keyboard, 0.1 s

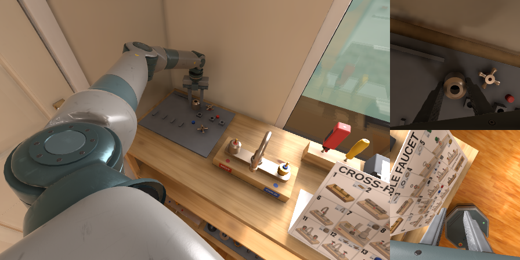R 487 400 -6, 0 100 0, -21 0 -98, 40. L 3 667 791, -1 100 0, 99 1 -14, 49. Base. Head 47 48. Camera 707, 0 75 66, 100 0 0

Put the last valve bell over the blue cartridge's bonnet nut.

L> r5 x9
